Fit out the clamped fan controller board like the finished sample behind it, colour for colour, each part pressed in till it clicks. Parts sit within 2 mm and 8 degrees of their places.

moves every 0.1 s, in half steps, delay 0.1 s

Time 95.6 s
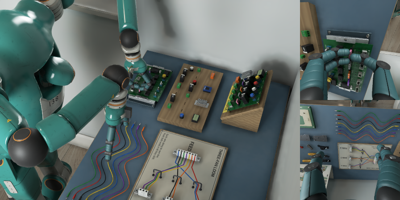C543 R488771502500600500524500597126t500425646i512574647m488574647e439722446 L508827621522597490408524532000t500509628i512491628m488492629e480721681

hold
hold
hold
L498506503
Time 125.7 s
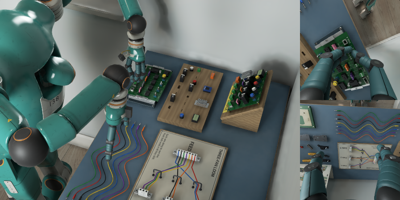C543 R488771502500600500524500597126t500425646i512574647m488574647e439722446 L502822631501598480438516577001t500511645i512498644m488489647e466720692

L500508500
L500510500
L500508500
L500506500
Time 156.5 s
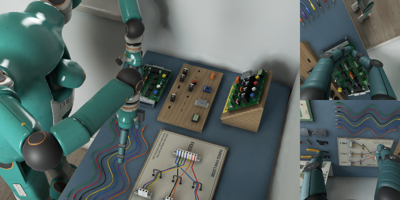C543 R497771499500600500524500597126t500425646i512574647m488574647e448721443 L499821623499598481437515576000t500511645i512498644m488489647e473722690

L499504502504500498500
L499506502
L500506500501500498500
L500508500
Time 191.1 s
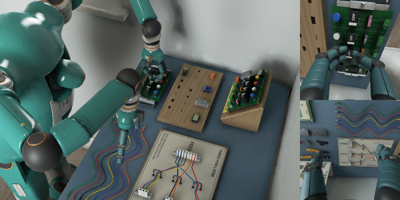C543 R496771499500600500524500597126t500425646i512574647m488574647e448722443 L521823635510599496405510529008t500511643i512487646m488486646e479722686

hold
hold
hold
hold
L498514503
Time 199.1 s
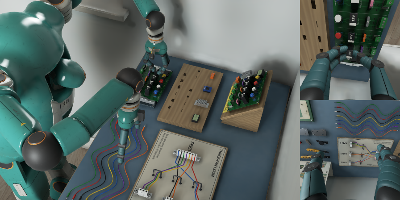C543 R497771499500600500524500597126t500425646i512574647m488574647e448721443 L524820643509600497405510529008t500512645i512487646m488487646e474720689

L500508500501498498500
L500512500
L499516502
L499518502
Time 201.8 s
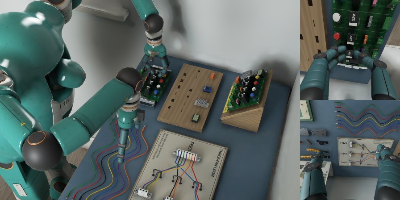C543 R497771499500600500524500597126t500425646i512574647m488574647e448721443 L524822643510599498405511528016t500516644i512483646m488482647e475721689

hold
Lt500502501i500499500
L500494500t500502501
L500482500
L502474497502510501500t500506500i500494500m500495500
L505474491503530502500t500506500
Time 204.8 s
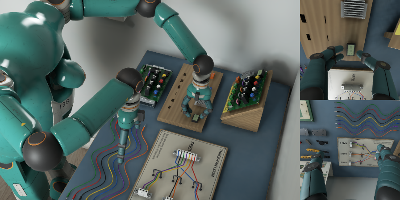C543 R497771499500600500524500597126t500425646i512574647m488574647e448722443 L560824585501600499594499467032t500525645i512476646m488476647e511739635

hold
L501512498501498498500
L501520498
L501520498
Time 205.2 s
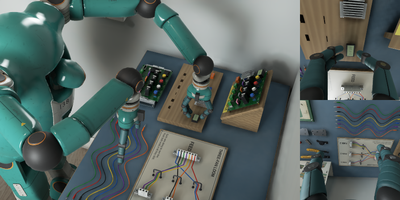C543 R497771499500600500524500597126t500425646i512574647m488574647e448721443 L561825585501600500595499468032t500525645i512476646m488476647e511739635

L501512498t500496500i500504500m500505500
L500506500t500495500i500505500m500506500
hold
Lt500495500i500505500m500506500
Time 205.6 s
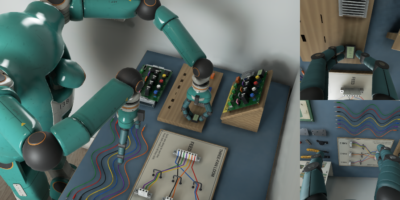C543 R497771499500600500524500597126t500425646i512574647m488574647e448721443 L561827585501600500595499468025t500522645i512479646m488480647e511741634

Lt500495500i500505500m500506500
Lt500501500m500503500
Lt500493497i500505498m500506497
Lt500478490i500515494m500517493
Lt500466481i500524488m500526488
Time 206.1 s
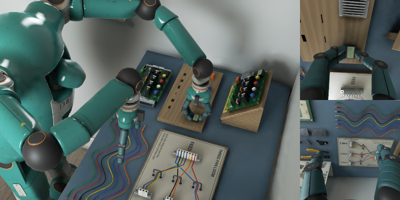C543 R497771499500600500524500597126t500425646i512574647m488574647e448722443 L561827585501600500595499468020t500520645i512483646m488483646e511741634

L500500500t500464478i500527486m500528486
L500490500t500465479m500529486
L498480503
L491474523i500528486
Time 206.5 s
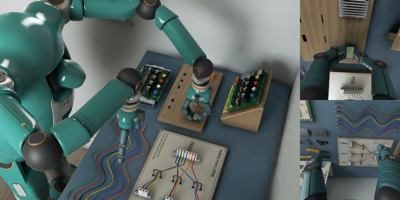C543 R497771499500600500524500597126t500425646i512574647m488574647e448722443 L561826585501600500595499468017t500517644i512483646m488483646e511741634

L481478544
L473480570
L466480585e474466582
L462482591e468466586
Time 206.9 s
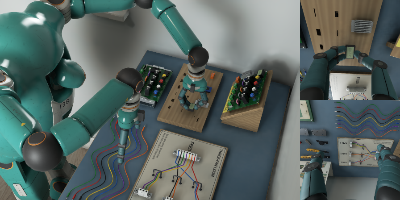C543 R497771499500600500524500597126t500425646i512574647m488574647e448722443 L556821597502600500595498468017t500517644i512483646m488483646e509736645

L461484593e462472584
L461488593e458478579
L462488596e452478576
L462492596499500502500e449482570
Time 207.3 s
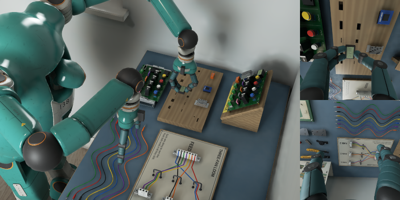C543 R497771499500600500524500597126t500425646i512574647m488574647e448722443 L548818617502600500595498468017t500517644i512483646m488483646e500729664

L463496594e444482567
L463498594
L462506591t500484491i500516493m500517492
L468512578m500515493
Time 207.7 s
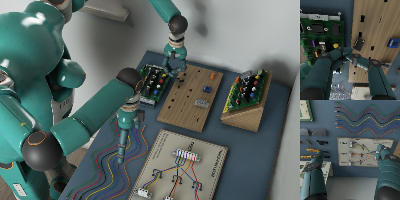C543 R497771499500600500524500597126t500425646i512574647m488574647e448721443 L540817638502600499595498468000t500498635i512498640m488498640e488725679

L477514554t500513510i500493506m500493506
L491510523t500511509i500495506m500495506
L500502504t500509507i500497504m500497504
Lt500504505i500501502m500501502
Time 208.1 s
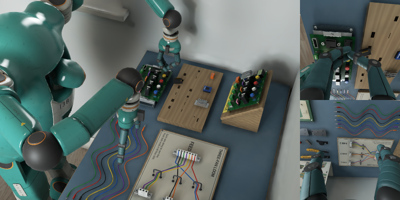C543 R497771499500600500524500597126t500425646i512574647m488574647e448722443 L536819647501600499595498468000t500505643i512494646m488494646e481725685

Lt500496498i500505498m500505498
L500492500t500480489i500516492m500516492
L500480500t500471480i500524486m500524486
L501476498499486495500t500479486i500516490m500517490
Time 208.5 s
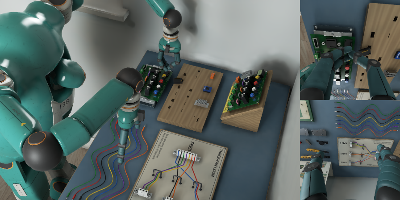C543 R497771499500600500524500597126t500425646i512574647m488574647e448722443 L536818647501600499595499468000t500503643i512498645m488498645e481724685

L502482497500464488500t500499497i500498498m500499498
L502488497498444485500t500520503i500481502m500481502
L503492495493430480500t500524504i500478503m500477503
L506496494491422476500m500480503
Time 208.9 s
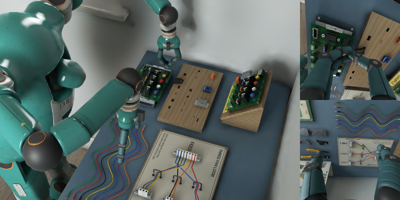C543 R497771499500600500524500597126t500425646i512574647m488574647e448721443 L536814647511599499599489498000t500509642i512491645m488492645e478723687

L508500491489420475500
L507504488484420476500m500496500
L508508486479422476500
L510512487476422474500t500499500i500500499m500501500e499504502
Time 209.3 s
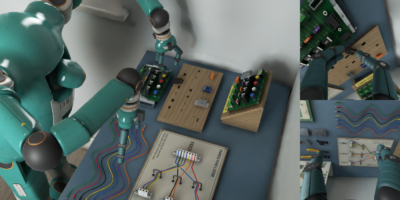C543 R497771499500600500524500597126t500425646i512574647m488574647e448722443 L538814644529596501580476555030t500524645i512477647m488477647e475722689

L510514487473424475500t500499500i500501500
L510514487469424474500
L509516489465426472500
L509518489462428473500
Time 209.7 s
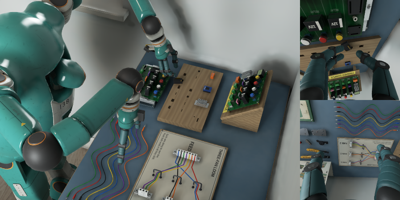C543 R497771499500600500524500597126t500425646i512574647m488574647e448722443 L541817642546589502533481592029t500524646i512477647m488477647e475725690

L508518491460430474500
L507516492460438477500i500499500
L503514495462446478500
L502510497471460483500
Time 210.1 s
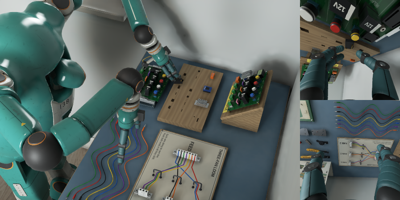C543 R497771499500600500524500597126t500425646i512574647m488574647e448722443 L543821640560580503484508598029t500524646i512477647m488477647e475731691

L501508498479474488500
L501506498488486493500
hold
hold
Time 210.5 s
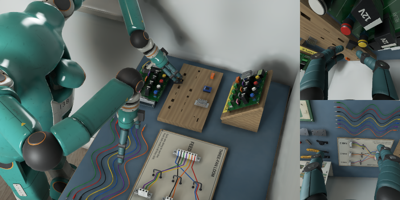C543 R497771499500600500524500597126t500425646i512574647m488574647e448721443 L543822639566575503469523592029t500524646i512477647m488478647e475735691

L501510503502500501500
L501520503
L502522501502500501500
L502516501
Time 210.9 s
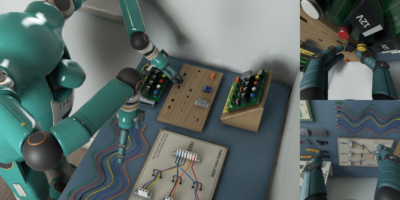C543 R497771499500600500524500597126t500425646i512574647m488574647e448721443 L543825640566575504469522592029t500524646i512477647m488478647e476736691

L500512500
L500508500
L500504500
hold
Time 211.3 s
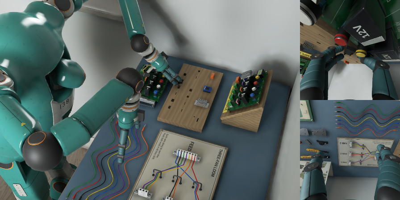C543 R497771499500600500524500597126t500425646i512574647m488574647e448721443 L543827640566575504469522592029t500524646i512477647m488478647e477738690

Lt500496500i500504500m500505500
Lt500495500i500510500m500506500
Lt500495500m500506500
Lt500495500i500506500m500506500
Lt500495500i500507499
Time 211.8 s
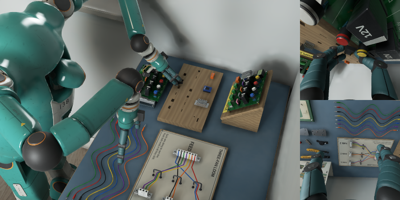C543 R497771499500600500524500597126t500425646i512574647m488574647e448721443 L543827639566575504469522592020t500519646i512480648m488483647e477738690

Lt500497499i500506498m500503499
Lt500492496i500511496m500506497
Lt500487494i500516494m500510495
Lt500486494i500517494m500510496
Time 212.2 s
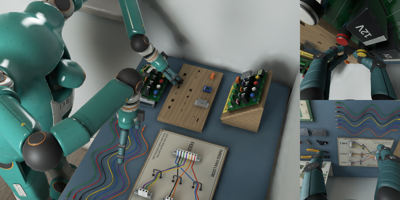C543 R497771499500600500524500597126t500425646i512574647m488574647e448722443 L544827639566575503469523592014t500515644i512480647m488489645e477738690

Lt500488495i500518494
hold
Li500520493
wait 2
L500502504
L500498504
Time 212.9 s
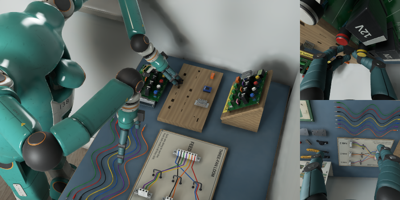C543 R497771499500600500524500597126t500425646i512574647m488574647e448722443 L544827639566575504469523592009t500514644i512480647m488495643e477738690

L499494502
L500490500t500491497i500518494m500501500
L501488498t500493498i500516495m500499501
L500490500
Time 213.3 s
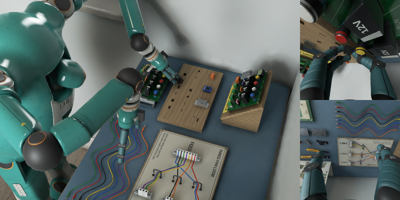C543 R497771499500600500524500597126t500425646i512574647m488574647e448722443 L543826640565576504469522593009t500514644i512480647m488496643e476737690

L500494500t500495498i500512496m500497501
Lt500496499i500510497m500496502
hold
Lt500495498m500498501
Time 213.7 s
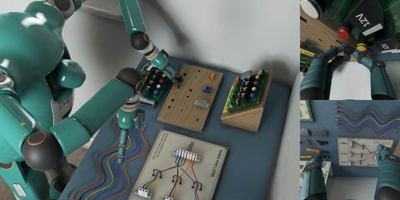C543 R497771499500600500524500597126t500425646i512574647m488574647e448721443 L543824640565576504469522593011t500516645i512481647m488493644e476736691

L500498500
L500488500
L500476500502502501500
L501478498512508503500e506482494
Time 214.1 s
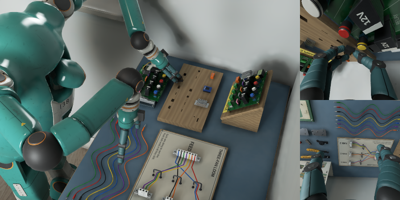C543 R497771499500600500524500597126t500425646i512574647m488574647e448721443 L543823640565575504469522593012t500516645i512481647m488491645e476736691

L502488492524514507500
L502494489532516509500
L502496489533518510500
L503496488531518511500
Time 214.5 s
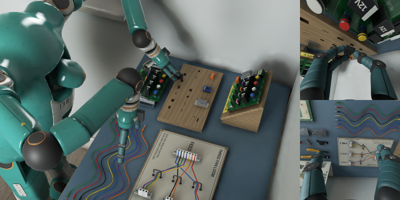C543 R497771499500600500524500597126t500425646i512574647m488574647e448721443 L544820639563577510477506597012t500516645i512481647m488491645e479734688

L503498488530518513500
L504498486531518514500
L505498484531518514500
L505498484529520515500
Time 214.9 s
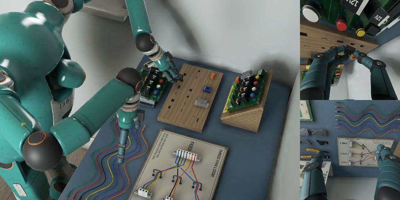C543 R497771499500600500524500597126t500425646i512574647m488574647e448721443 L544819636557579522493478597012t500516645i512481647m488491645e487735681

L504498481529520515500
L504498481528518516500
L505500480527518518500
L505500480528520519500
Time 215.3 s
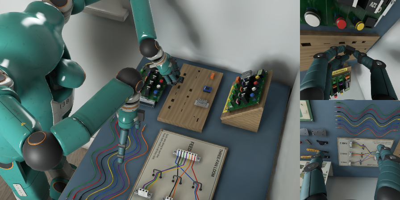C543 R497771499500600500524500597126t500425646i512574647m488574647e448721443 L545819632551580531510458590012t500516645i512481647m488491645e494735674

L503500479528520519500
L504498477527518518500
L506500478525518520500
L505502480524518521500e528494454
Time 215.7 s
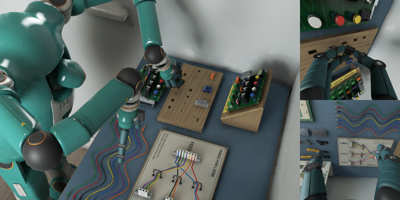C543 R497771499500600500524500597126t500425646i512574647m488574647e448721443 L546818628546580540527445579012t500516645i512481647m488491645e499736667

L506500478524518521500
L504500477523520523500
L503502479522518525500
L505502480522518525500
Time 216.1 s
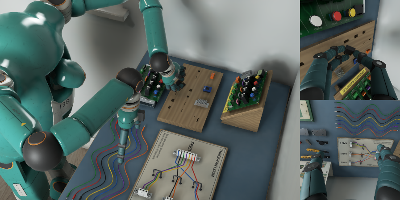C543 R497771499500600500524500597126t500425646i512574647m488574647e448722443 L547819624539578548548438562012t500516645i512481647m488491645e504735657

L505502480522518525500
L505502480522518525500
L504502481520518526500
L503502483519518527500
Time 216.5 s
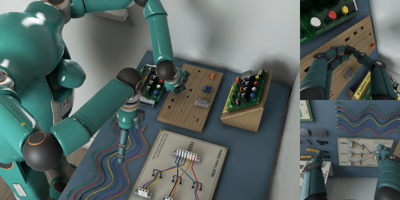C543 R497771499500600500524500597126t500425646i512574647m488574647e448721443 L547819619531576557567440544012t500516645i512481647m488491645e508736647

L505504484519518527500
L505504484519516527500
L505504484518516529500
L504504486518516529500
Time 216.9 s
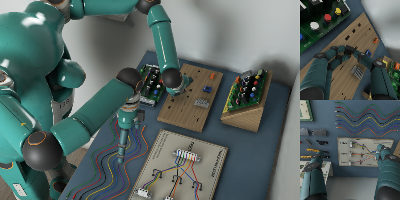C543 R497771499500600500524500597126t500425646i512574647m488574647e448721443 L548820616524573564583450526012t500516645i512481647m488491645e510738638

L502504489518516529500
L502504492517516531500
L502506492514516531500
L501512494510512522500
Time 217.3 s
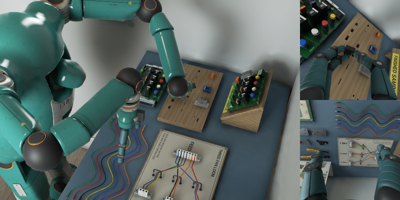C543 R497771499500600500524500597126t500425646i512574647m488574647e448721443 L548821614515569571594468510012t500516645i512481647m488491645e511741629

L500516496505506512500
L501512498501502505500
hold
hold
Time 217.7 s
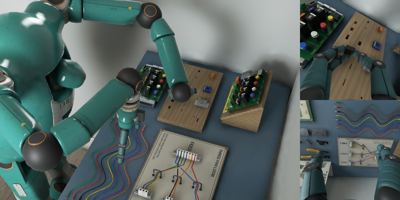C543 R497771499500600500524500597126t500425646i512574647m488574647e448722443 L549823613511567573598480503012t500516645i512481647m488491645e511744625

hold
L499504502503502499500
L497506501505502499500
L498506499
L500504500501500498500
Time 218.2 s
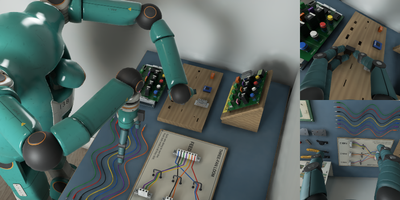C543 R497771499500600500524500597126t500425646i512574647m488574647e448722443 L548824613512566574598479502012t500516645i512481647m488491645e511745624

hold
Lt500496499i500507498
Lt500499500i500502500
Lt500501500i500499500m500499500
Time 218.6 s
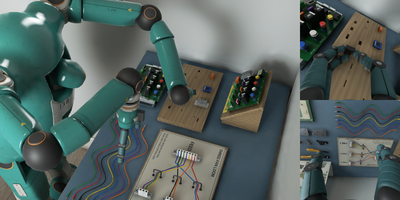C543 R497771499500600500524500597126t500425646i512574647m488574647e448721443 L548824613513565575598478502013t500516645i512481647m488491645e511745624

Lt500502500i500498500m500497500
Lt500503499i500497499m500496500
Lt500504499i500496499m500495500
Lt500506500i500496500m500490501
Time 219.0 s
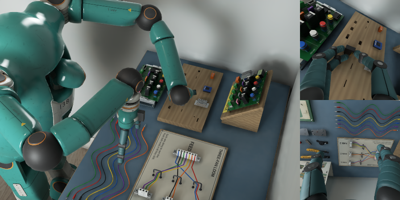C543 R497771499500600500524500597126t500425646i512574647m488574647e448722443 L548824613513565575598479502018t500519645i512479647m488489645e511745624

Lt500504501i500499500m500491501
Lm500492501
hold
hold
